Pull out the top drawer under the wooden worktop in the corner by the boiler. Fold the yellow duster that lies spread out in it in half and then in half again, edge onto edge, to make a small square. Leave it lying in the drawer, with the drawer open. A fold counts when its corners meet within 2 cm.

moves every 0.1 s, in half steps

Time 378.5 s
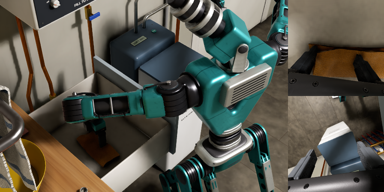C545 R568758603500600500417500445094e640718611 L456850533502600496555495416083e452747480

L497506508500518500500
L497504508500518500500
L497504508500518498500
L497506508500518498500
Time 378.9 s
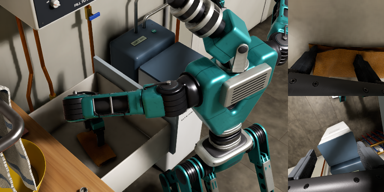C545 R568758603500600500417500445094e640718611 L456850535502600496543495410083e452747482

L498506506500518500500
L498504506500518500500
L498504506500520500500
L498506506500518500500
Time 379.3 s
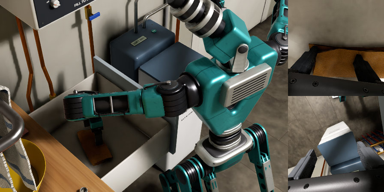C545 R568758603500600500417500445094e640718611 L455850536502600496531495405083e452747483

L498506506500518500500
L498504506500518500500
L498504506500516500500
L498506504500512500500e501498512
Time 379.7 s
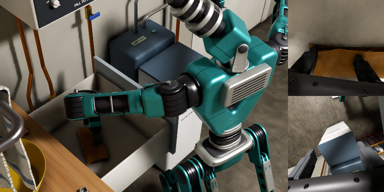C545 R568758603500600500417500445094e640718611 L455850537501600495520495402083e452748484

hold
L500504500500504500500
hold
hold
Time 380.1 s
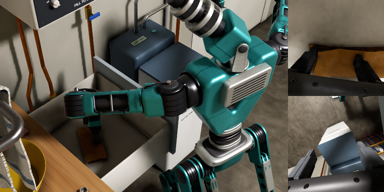C545 R568758603500600500417500445094e640718611 L454850538501600495516495401083e452747485

L500504500506500500500
L500500500510500501503
L500492500510500501500
L498482502510500501500
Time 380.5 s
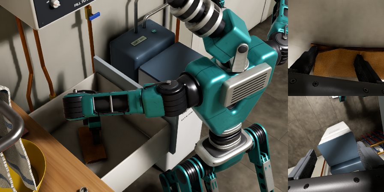C545 R568758603500600500417500445094e640718611 L454849538500600501516501401086e452746482

L494474502506500500497
L490466501502498500490
L480462501502494500489
L470464498504492500486
